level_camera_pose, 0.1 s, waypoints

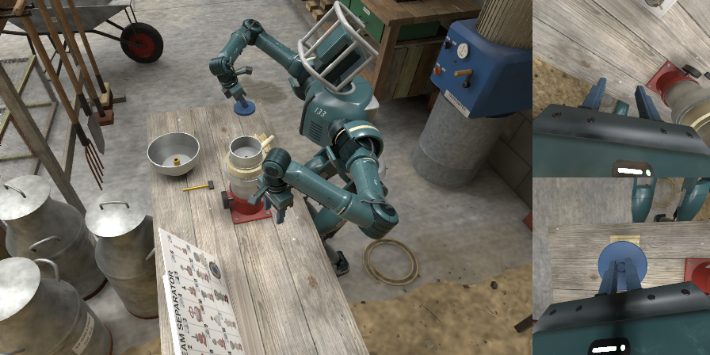R -83 889 1226, 38 91 18, 45 -1 -89, 15. L 29 864 652, -1 100 0, -56 -1 83, 52. Base. Camera 1854, 1 74 68, 100 -1 0
R479722556538591518545499411015 L507716413499600500444499583052 B500500500

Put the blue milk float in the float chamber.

R477711546540591514535499406000 B500499500
